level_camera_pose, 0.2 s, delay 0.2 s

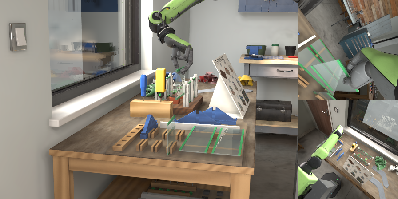R 117 185 1503, -10 87 -49, 97 -4 -26, 0, tips 15 38 124, 24 54 125, 7 53 125, -10 39 61. Base. Camera 451, 0 19 98, 100 0 0
R529546626490587451597496474000t500500500i500500500m500500500r500500500 B500500500

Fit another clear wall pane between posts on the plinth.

R529534626t501509497i499496499m500496498r500501499
